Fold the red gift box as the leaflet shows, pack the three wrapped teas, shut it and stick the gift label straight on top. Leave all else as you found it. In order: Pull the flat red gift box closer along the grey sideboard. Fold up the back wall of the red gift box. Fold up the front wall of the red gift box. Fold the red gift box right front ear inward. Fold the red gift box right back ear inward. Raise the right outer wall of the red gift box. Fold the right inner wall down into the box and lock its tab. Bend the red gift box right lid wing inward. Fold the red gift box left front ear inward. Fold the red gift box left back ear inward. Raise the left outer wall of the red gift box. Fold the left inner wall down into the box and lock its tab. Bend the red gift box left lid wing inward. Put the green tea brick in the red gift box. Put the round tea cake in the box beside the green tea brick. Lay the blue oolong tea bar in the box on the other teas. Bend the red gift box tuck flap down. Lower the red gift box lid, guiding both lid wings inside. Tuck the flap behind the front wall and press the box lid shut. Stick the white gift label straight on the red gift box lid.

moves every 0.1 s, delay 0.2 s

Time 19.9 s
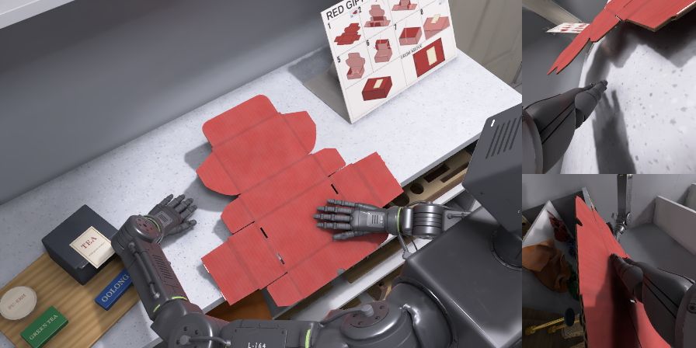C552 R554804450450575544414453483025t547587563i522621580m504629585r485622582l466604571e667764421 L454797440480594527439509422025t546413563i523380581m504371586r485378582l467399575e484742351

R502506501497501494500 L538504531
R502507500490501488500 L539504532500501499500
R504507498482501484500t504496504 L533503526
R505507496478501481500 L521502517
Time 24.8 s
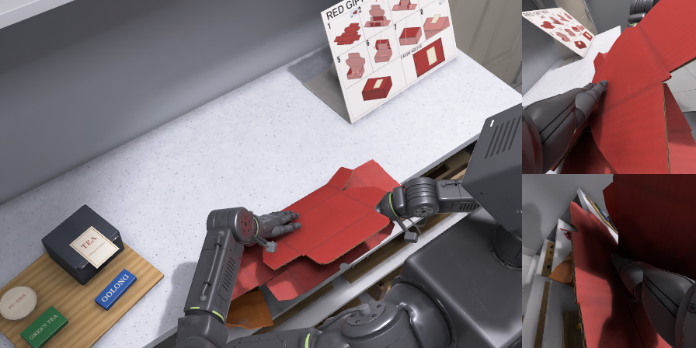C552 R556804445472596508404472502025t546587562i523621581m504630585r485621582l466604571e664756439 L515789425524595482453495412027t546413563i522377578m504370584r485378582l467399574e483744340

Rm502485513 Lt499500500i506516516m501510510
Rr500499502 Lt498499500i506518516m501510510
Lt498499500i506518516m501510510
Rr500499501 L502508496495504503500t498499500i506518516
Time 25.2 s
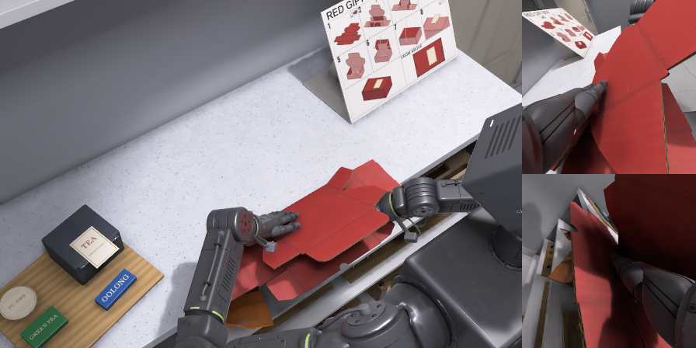C552 R556804445472596508404472502025t546587562i523620581m504629585r485621582l466604571e664756439 L515789425524596483454496411026t545413563i522378579m504371585r485378582l467399574e483744340

Rm502485514r500500501 Lt501500500
Lt503501500m500510510
hold
Rr500501500 Li506518516
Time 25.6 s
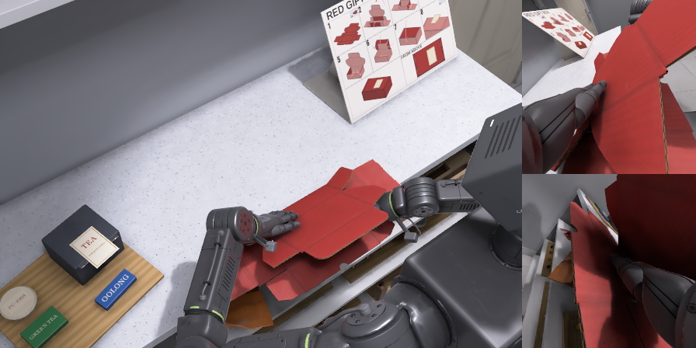C552 R556804445472596508404472502025t546587562i523620581m504629585r485622582l466604571e664756439 L515789425524595483453496412025t545412563i523378580m504371585r485378582l467399574e483744340

hold
Ri502486513 Li505519516
Rr500499501 Lt501500499i505520516
Rm501484514r500500499
Rr500499500 Lm499510510
Ri502486512r500501499 Ll500501500
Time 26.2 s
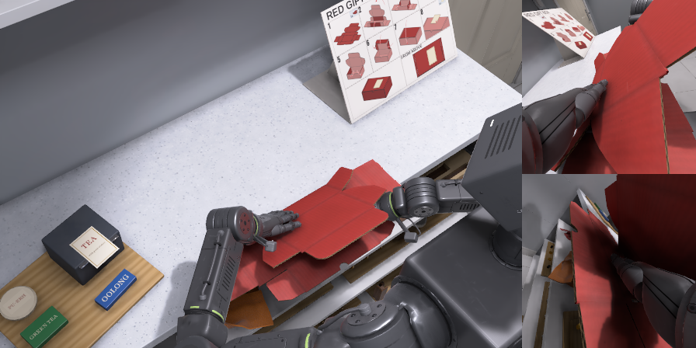C552 R556804445472596508404472502025t546587562i523620582m504629585r485621583l466604571e664756439 L515789425524595483454496412025t547413562i523379580m504371586r485378582l467398574e483744340

Rm501484514r500501498 Lt500500501m499509509
Li505520516
Rr500501498 Ll499497496
Lt501500500
Rr500501497 Lt499500500
Rr500501497 Lt499500500
Rr500501496 Lt498499500i505521517
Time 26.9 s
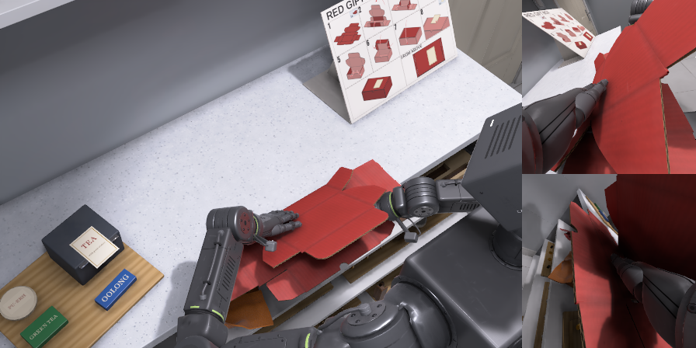C552 R556804445472596508404472502025t546587562i523620582m504629585r485621583l466604571e664756439 L515789425524596483453496412025t548413563i523379580m504371586r485378582l467399575e483744340

Rr500502496
Ri502487512r499502495 Lm499509508l500498497
Rr500501500
Rr500499502 Lt501500500
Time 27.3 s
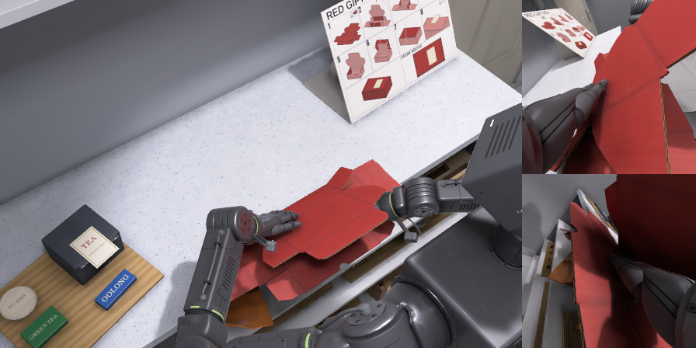C552 R556804445472596508404472502025t546587562i522620582m504629585r485623579l466604571e664756439 L515789425524596483453496412024t546412563i523379580m504372586r485378582l467399574e483744340

Ri502487512m502484515
hold
Li504522517m498509509
Lt499500500
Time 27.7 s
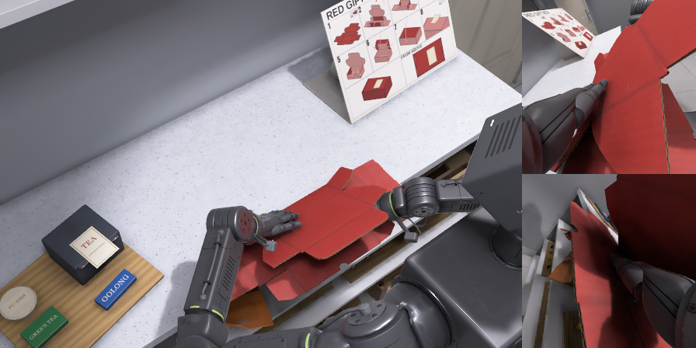C552 R556804445472596508404472502025t546587562i522621581m504630585r485622581l466604571e664756439 L515789425524595483453496412025t547413562i523379580m504372586r485378582l467399574e483744340

hold
Li505522517m499508508
hold
hold
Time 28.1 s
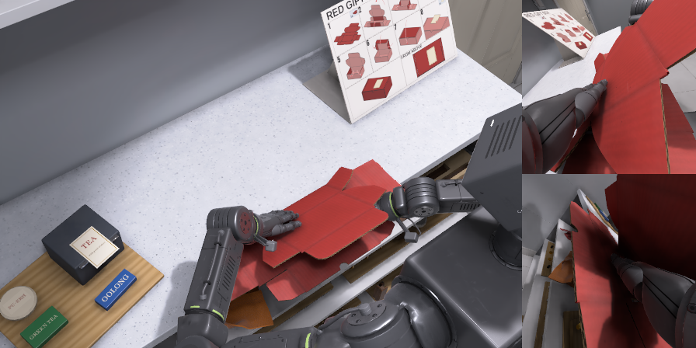C552 R556804445472596508404472502025t546587562i522621581m504629585r485622581l466604571e664756439 L515789425524596483453496412025t546413562i522379581m504372586r485378582l467398574e483743340

Ri502486512m502483515 Li505522518
hold
Rm502483514 Lm499507507
Li505522517
Li505521517
Ll500501500
Li505522517
hold
Rm501483515 Ll499497496
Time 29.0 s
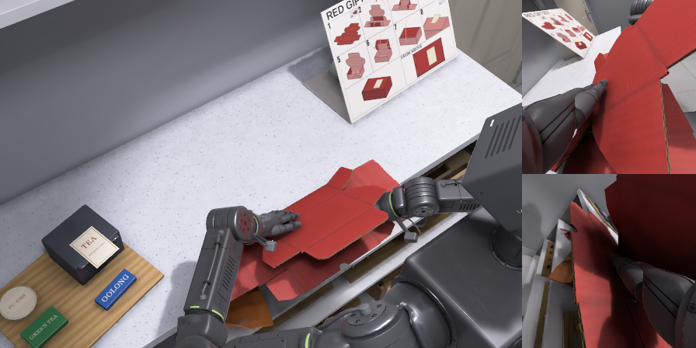C552 R556804445472596508404472502025t546587562i522620581m504629585r485622581l466604571e664756439 L515789425524595483453496412025t546413562i522379581m504372586r485378582l467399575e483744340

hold
Li505523517m499506507
hold
Ri502487512m502483515
Lm499509508
Lm499510509
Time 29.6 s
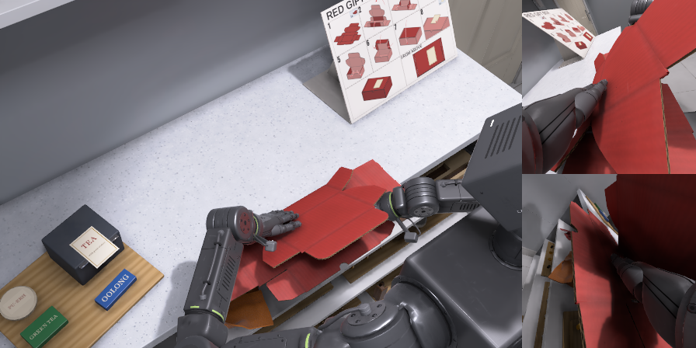C552 R556804445472596508404472502025t546587562i522620581m504629585r485622581l466604571e664756439 L515789425524595483453496412025t546413562i522379581m504371586r485378582l467399574e483743340

Ri502487512 Li505523517m499508508
Lm499505505
hold
Rm502482516
Lm499505505
Lm499505505
hold
Li505523518
Lm499505505
Rm501481516 Ll500501500
Ri502486512 Li505524518m499505505
hold
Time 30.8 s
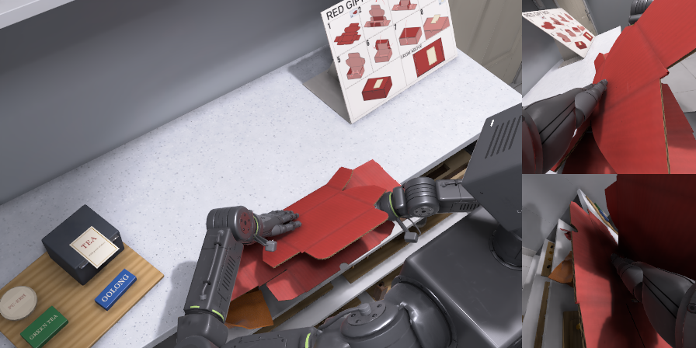C552 R556804445472596508404472502025t546587562i522621581m504629585r485622581l466604571e664756439 L515789425524595483453496412025t546413562i522379581m504371586r485378582l467399574e483744340

Lm499505505l500497496
hold
hold
Ri502487511 Li505525518
hold
Ll499498497
Ri502487512m502481516 Li505525518
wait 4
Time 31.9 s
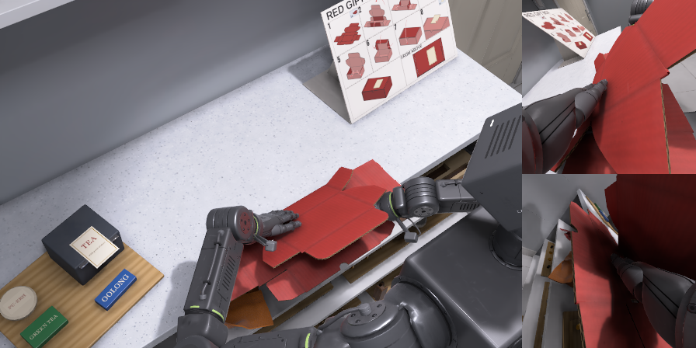C552 R556804445472596508404472502025t546587562i522620582m504629586r485622581l466604571e664756439 L515789425524595483453496412025t546413562i522379581m504372586r485378582l467398574e483744340

hold
Li505524518
Ri502487511
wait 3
Ri502487512
Li505524518
Ll500501500
Ri502488512 Lm500504505
Li505523518
Ri502488511 Ll499497496
Ri502488511 Lm499504504
Lm499503504
hold
Ri503489510 Li505524519
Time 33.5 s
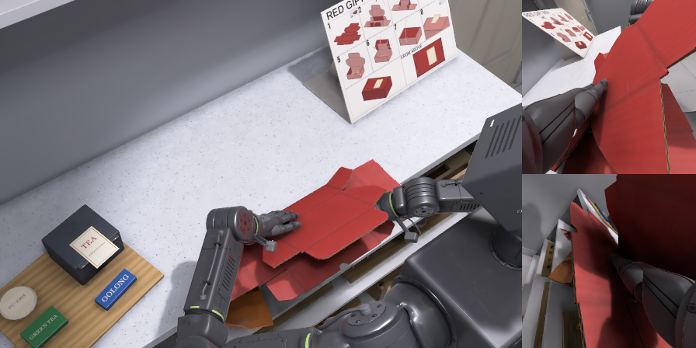C552 R556804445472596508404472502025t546587562i522620582m504629586r485622581l466604571e664756439 L515789425524595483453496412025t546413562i523379580m504371586r485378582l467399575e483744340

Ll500498497
Lm499504504
Ri502488510 L503509495
Li505524518
Lm500503503
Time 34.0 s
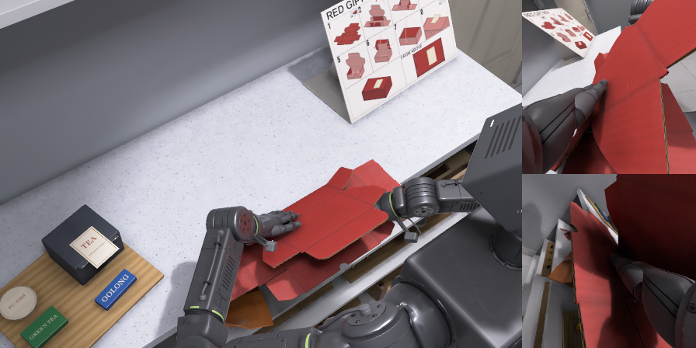C552 R556804445472596508404472502025t546587562i523620581m504629585r485622581l466604571e664756439 L515789425524595483453496412025t546413562i522379580m504371586r485378582l467399574e483743340

Ri502488511 Lm500504504
Ri502487511 L501509496i505525518
L496506504498507504500
L489503512500510506500
Ri502487512 L483500520503513507500i504525518
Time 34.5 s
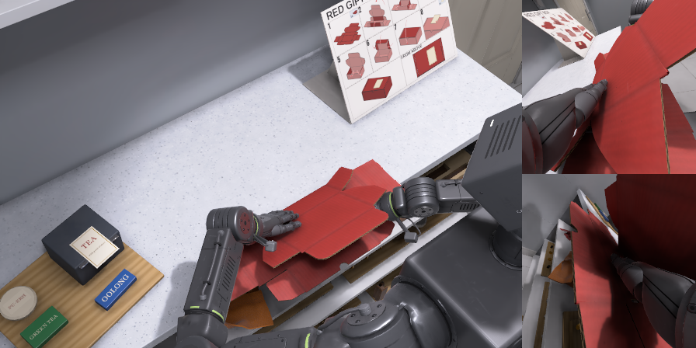C552 R556804445472596508404472502024t546587562i522620581m504629586r485622581l466604571e664756439 L515789425524596483453496412024t546413562i523380581m504372586r485378582l467399574e483744340

L480498524504513507500i502524516m499500500
L478496527505512507500i497521514m500497497
Ri502488511 L477494527506511506500i495513509
L478494526507511506500i496506505
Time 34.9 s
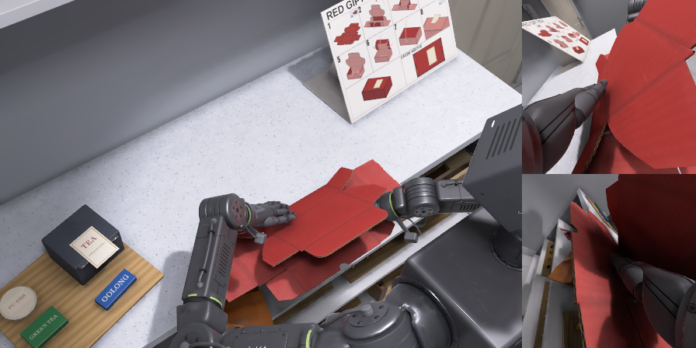C552 R556804445472596508404472502025t546587562i522620581m504629586r485622581l466604571e664756439 L509788433517598486443498418016t546413562i530395593m503374588r485378582l467398574e483743347

L481493525508510505500i499504503m500499499l500501500
L483494523509509504500i498500500
L484495521509507504500t499500500i499495497
L485497520509506503500t500500501i496485490l499497496
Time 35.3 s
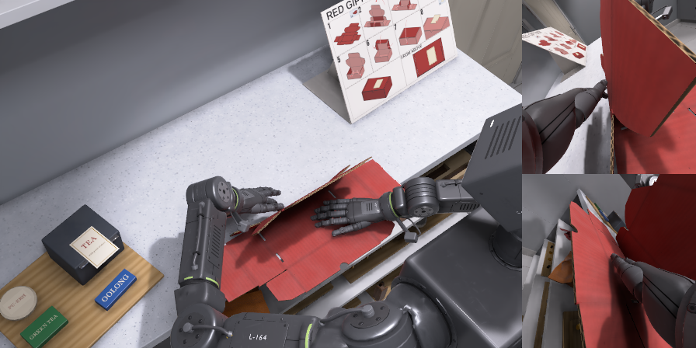C552 R556804445472596508404472502025t546587562i522620582m504629586r485622581l466604571e664756439 L502786441511599492434502425013t546413562i526402599m503371586r485378582l467400576e484741355

Ri502489511 L486498518509506503500t501500500i497484489
L487499515508504502500i498488491
L488500512506502502500i499493493
L488501509504501501500i500495495
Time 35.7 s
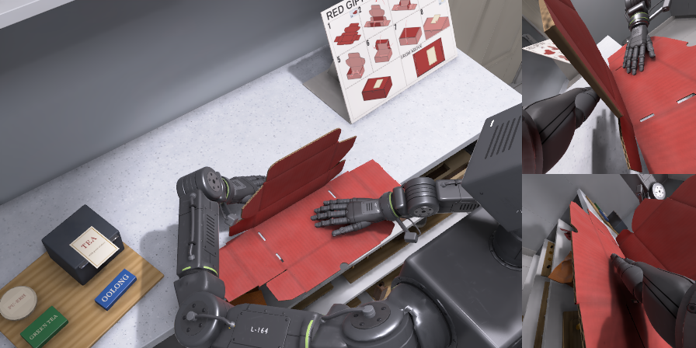C552 R556804445472596508404472502025t546587562i522621582m504629586r485622581l466604571e664756439 L497785447508600502429507430022t546413563i522385588m503371586r485378582l467399575e486741359

Ri502488511 L487502509503500501500i500496495
L481505509503499500500
L478508509503498499500
L482507507
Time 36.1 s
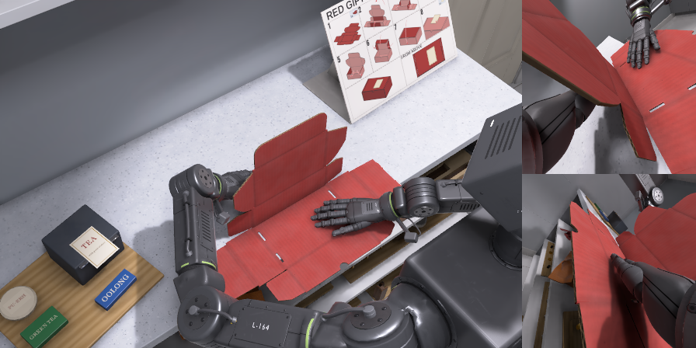C552 R556804445472596508404472502025t546587562i522620582m504629586r485622581l466604571e664756439 L493786451507600506428509431024t547413562i522380582m503371586r485378582l467399574e487740362

Ri502489510
Ri503490509m502481515
hold
Ri502489510
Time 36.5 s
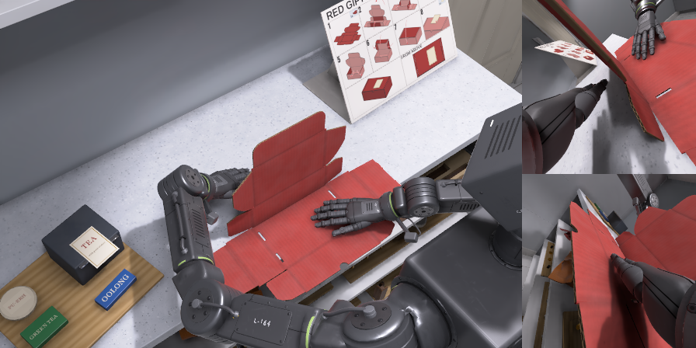C552 R556804445472596508404472502025t546587562i523621581m504629585r485622581l466604571e664756439 L488787453508599508430511430025t547413562i522380581m503371586r485378582l467399574e488740365

hold
R503505499m502480516 L490499492499499501500
R502495499 L474498479
R503487496499500494500m502480516 L458496466498498502500e484491476
R507482490499502495500m502482515 L449494457498498503500e481488472
R513484480499504497500 L446493454497498503500e483486472
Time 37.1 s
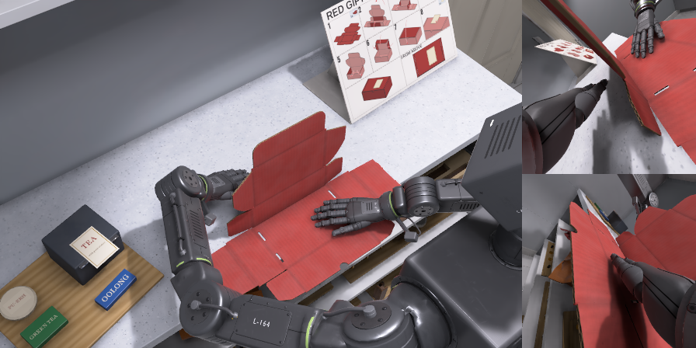C552 R556803445473596508404473502022t546587562i523618584m504626588r485622581l466604571e664756440 L484787449507600507430510429025t547413562i522380581m503371586r485378582l467399574e485739361

R519490468499506500500i501499501m501488509 L447493452497498503500e482482473
R524496460499507502500i499507494m501490506 L459493449497498503500e483485466
R526500456499508503500i498509492m500496503 L478494443e484488451
R527501454499509503500m500501500 L502495439498500502500
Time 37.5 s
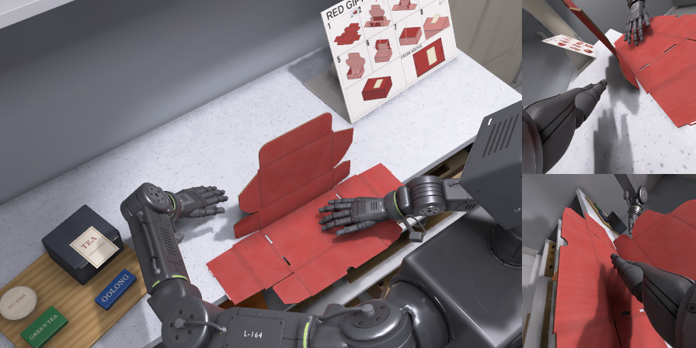C552 R560798439475596508404474506011t546587562i525611591m505611601r485622581l466604571e669756434 L467785435504600504431506428025t547413562i522380581m503371586r485378582l467399574e479734350

R527501453498510503500i499505495m500503498 L521496437498501502500
R527501453498510504500m500505496 L534497438498502501500
R527501454499510504500m499511491 L540497439498502501500
R527502454499509504500m499511491 L546498451498503501500
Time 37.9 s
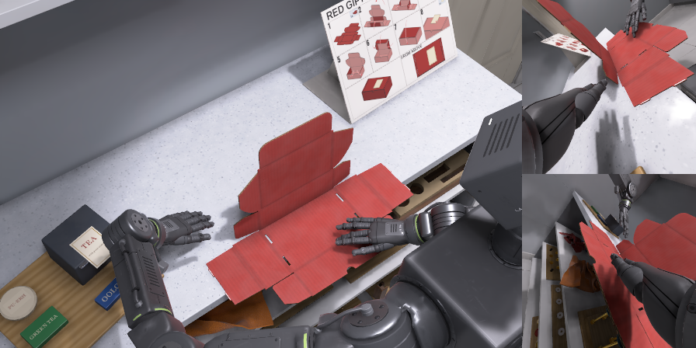C552 R568798424472596509406471516016t546587562i523620582m505612601r485622581l466604571e679758417 L466784415501600502432502427025t547413562i522380581m503371586r485378582l467399574e476731329

R526503455499509504500m499509493 L552498471498504501500
R522511461499508503500m500508492 L558499497498505501500
R516523473499505502500 L559500521498505501500e500511519
R509534485 L558501537498505501500
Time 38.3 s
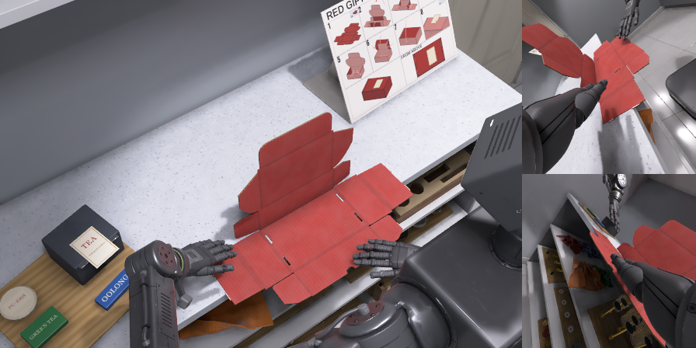C552 R577799410468594511410466527023t546587562i523621581m504625591r485622581l466604571e687755395 L481783401499600501429499429025t547413562i522380581m503371586r485378582l467399574e477727315

R505541494 L556501546498505501500
R499535503 L556501548498505501500
R492522513 L556500548498505502500
R485509523 L556500547499505502500
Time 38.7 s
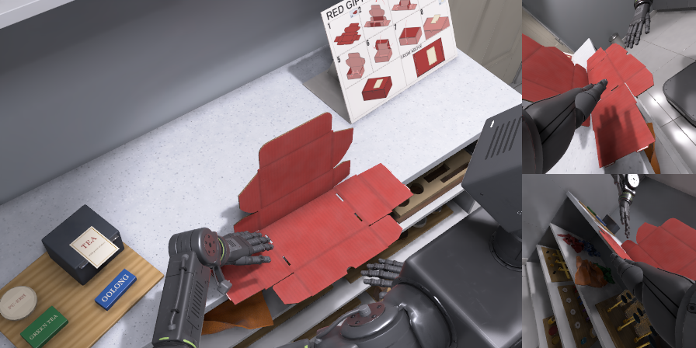C552 R580809405467594511411466530025t546587562i523621581m504629586r485622581l466604571e686755386 L499783412497600498425497434025t547413562i522380581m503371586r485378582l467399574e477734328

R481500528 L556500547499505502500
R483497525 L546500539500504501500
R489497516 L530499525500503501500
L514499510
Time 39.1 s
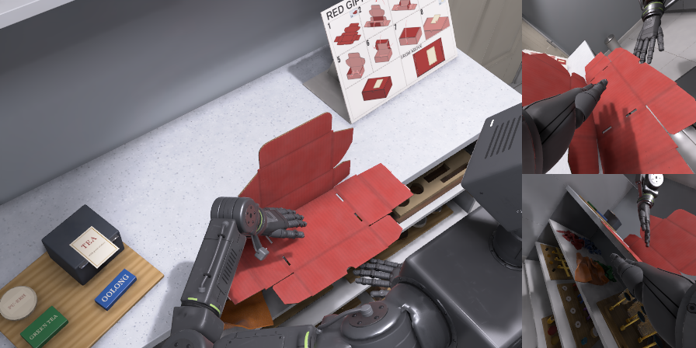C552 R575813411467594511411466530025t546587562i523621581m504629586r485622581l466604571e681760394 L516784427495600496422493438025t547413562i522380581m503371586r485378582l467399574e482741347

hold
hold
hold
hold
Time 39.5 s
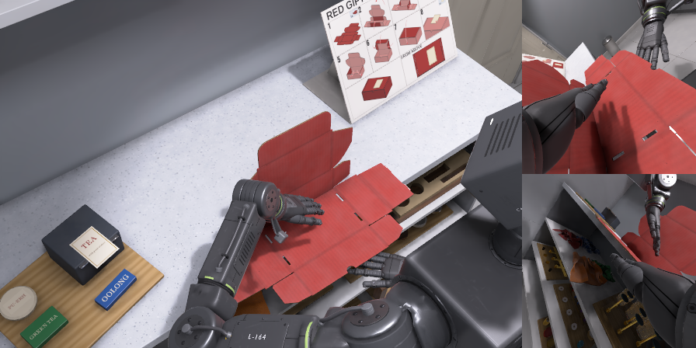C552 R573812414468594511411466530025t546587562i523621581m504629586r485622581l466604571e680761396 L522784432494600496421493440025t547413562i522380581m503371586r485378582l467399574e483741351

R501500500
R501500500
R501500500
hold
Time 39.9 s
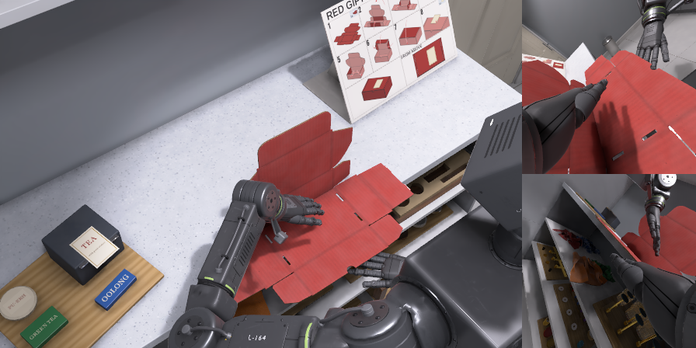C552 R573812414467594511411466530025t546587562i523621581m504629586r485622581l466604571e680761396 L522784432494600496421493440025t547413562i522380581m503371586r485378582l467399574e483741351

R501500500
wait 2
Lt502502501i500501502l501500500
Lt516516510i499508509m500505505r500502502
Lt518540525i497519517m500518513r502509509l501500500
Lt500564537i496527519m500528516r503520516l504504504
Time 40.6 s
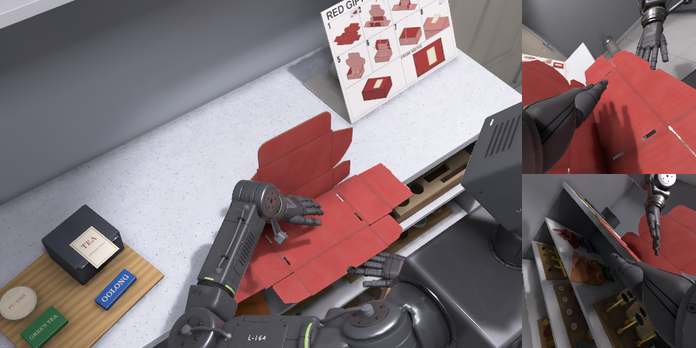C552 R573812415468594511411466530025t546587562i523621581m504629586r485622581l466604571e680760397 L521784432494600496421493440026t551416564i522381584m503372587r485378582l468400575e483741351

Lt464577534i497519513m500529513r504526516l507509508
Lt454562519i498514507m500520507r502518510l507510508
Lt463534505i499507503m500512503r501513505l505507505
Lt483518497m500506501l502504503
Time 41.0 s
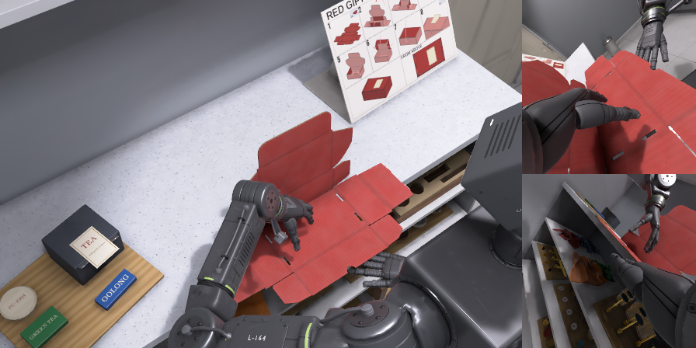C552 R573812415467594511411466530025t546587562i523621581m504629586r485622581l466604571e680760397 L521784432494600496421493440075t534493606i518406602m503404604r489403600l474408583e483741351

Lt490508498
hold
L500501502t496494501i500507501m500503500r500504501l501502501
L499509514499500501500t499487501i500513501m500509500r500509500l501506503
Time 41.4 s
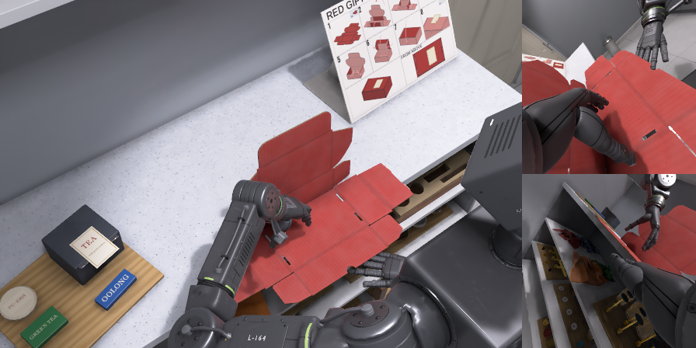C552 R573812415467594511411466530025t546587562i523621581m504629586r485622581l466604571e680760397 L521784432494600496421493440080t514510603i518411604m504410605r489409602l476412586e483741351

L498519525498500503500t500486501i500513501m500512500r500513500l501508504
L499526525t500495500i500506500m500512500r500512500
R500498500 L500526515t500497500i500503500m500505500r500505500l500506503
R499486502 L501518505m500501500r500503500l500502501
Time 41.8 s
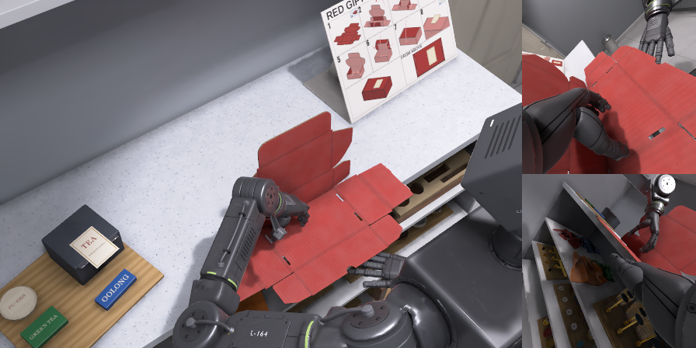C552 R573812415468594511411466530025t546587562i523621581m504629586r485622581l466604571e680761397 L521788438493600494421490440061t513497605i518424605m504422605r489422602l477419589e486743357

R497472503 L500510500t500492500i500504500m499500500l500503501
R495462507 Lt500499500i500500501m499501501
R492459511 L499508499
R488461517
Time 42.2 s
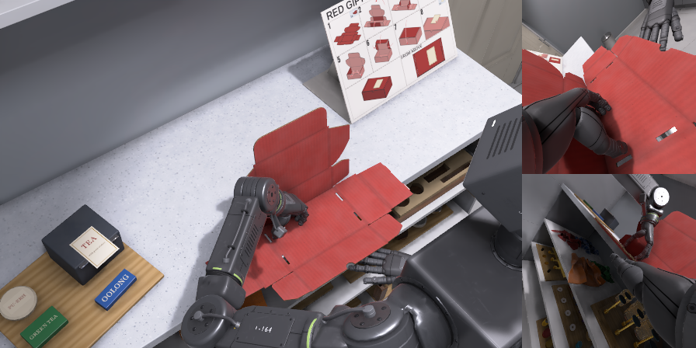C552 R572806415468594511411466530025t546587562i523621581m504629586r485620583l466604571e681760399 L521791440493600495421492440055t513493605i518426605m504425605r489425602l477423591e488744358

R483466523l501500500
R478474530501500501500r500504496l500501498
R475483535r499506494 Li501499500
R474495537m499503497r499508493l499502497
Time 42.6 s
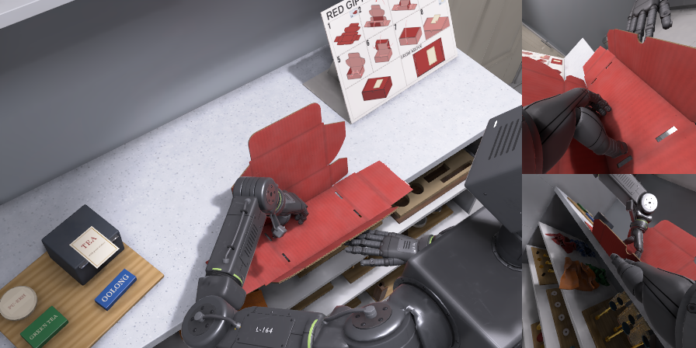C552 R569796421468594510411466530023t546587562i523621581m505626589r487614589l467602574e678761408 L521790440494600496421493439057t513495605i516426605m503426606r489425602l477424591e488744358

R475506535m498503497 Lm501501500
R481516526m499501499r496505494
R487520518 Li503501501
R494516509r495504495
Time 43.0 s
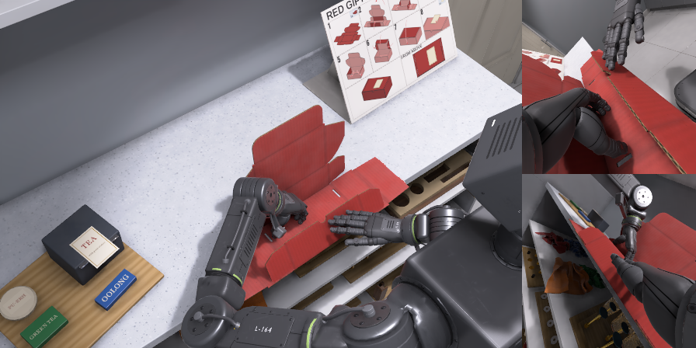C552 R561796432467594511411465529025t546587562i523621581m504629585r489622582l467602574e671764416 L521791440494600496421493439058t513496605i516425605m503425605r489425602l477424591e488744358

R497512506m499499501r495501499
Rr494502497 Lm501501501
Rm498496504l500501498 Li503502501
Rr493500499
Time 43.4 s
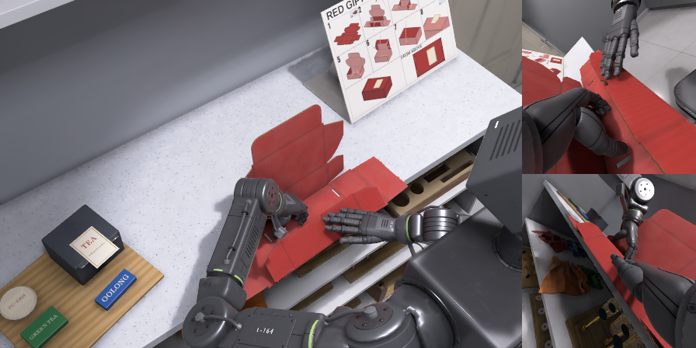C552 R560798433464593513412462528026t546587562i523621581m505632582r490625578l467602573e670764416 L521791439493600496421492439058t513496605i517425605m503426605r489425602l477424591e488744358

Rr491499499
R497505503m497495507r492499500l499502498 Li502502500
Rm497494508r492498501l499502497
Rm497494507r491498501
Rm497494507r491497501 Li501502500
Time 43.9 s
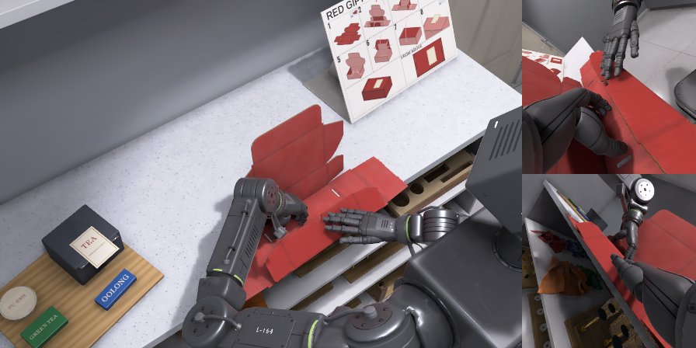C552 R560798433464592513412462528026t546587562i523621581m505632582r489624579l467602573e670765416 L521791440493600496421492439057t513496605i518425606m504426605r489425602l477424591e488744358

Rm497494507r491497501 Lm500500501
Rm497494507r490497501
Rr489498498 Lm500499501
Rm497495506r489496501
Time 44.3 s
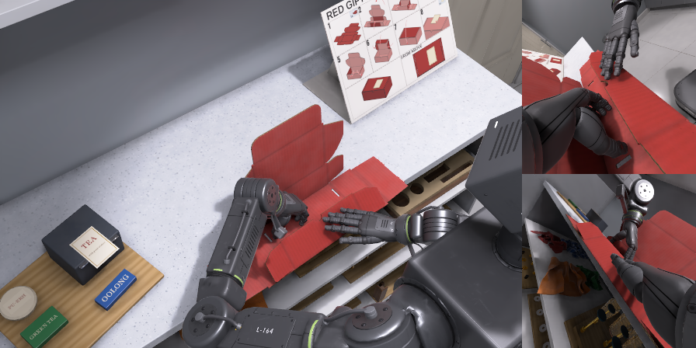C552 R559798433464592513412461528026t546587562i523621581m504630584r488623580l467602573e670765416 L521791440493600496421492439057t513496605i518425605m503426605r489425602l477424591e488744358

Rr489498498
R499505503r490498499 Li500503500
R504495497m498493507r492498501
R510485489r494497503e508495501
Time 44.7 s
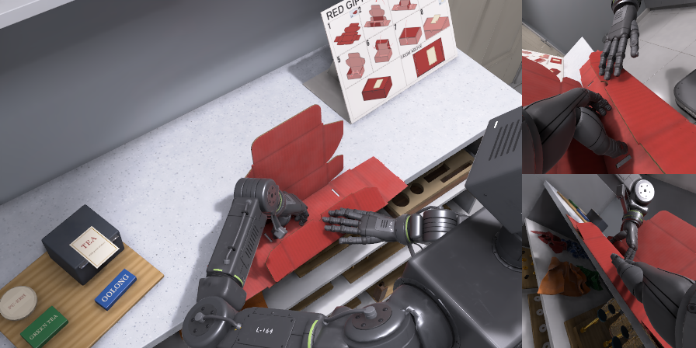C552 R559798433464592513412461528026t546587562i523621581m504631584r483624577l467602573e670764416 L521791440493600496421492439057t513496605i518425605m503426605r489425602l477424591e488744358

R516482482r494497504e514492495
R519486476m498495504r499498503e517492489 Li500503501
R519495474m500499500r501499503e518492482 Li499503501m500498501
R519502475m502504496r503499503
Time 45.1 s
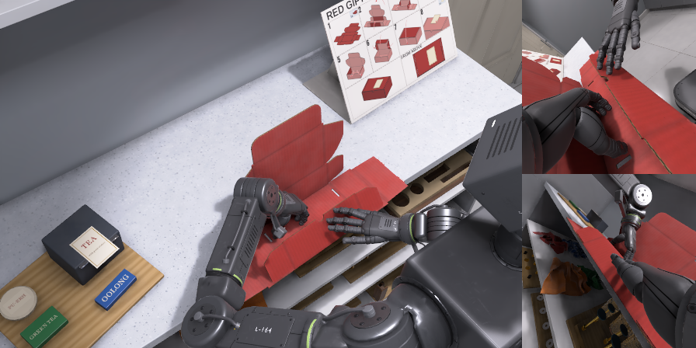C552 R563794430466593512411464529023t546587562i523621581m502625590r476622578l467603573e674762414 L521791440494600496421492440057t513496605i519426605m504426605r489425602l477424591e488744358

R522505481499496497500m502504497r503499503l500501499 Lm500498501
R528506488499492495500m501503498r503500501
R535504498498486492500m500502498r503499501 Lm500498501
R539502505498482490500r505500500l500501498 Li499504500
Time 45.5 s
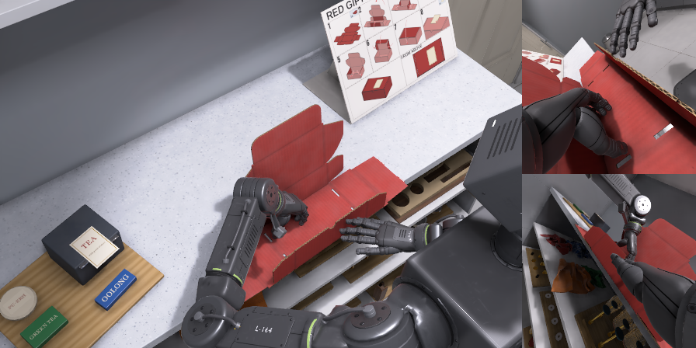C552 R570794422467594511410466528024t546587562i523621581m503627587r479621581l466603572e681758412 L521791440494600496421492440057t513496605i518425605m504426605r489425602l477424591e488744358

R540500513498480489500m500501499
R539499518498479489500r503501500 Li498504500
R537500527499479488500l500501499
R535501536499479488500
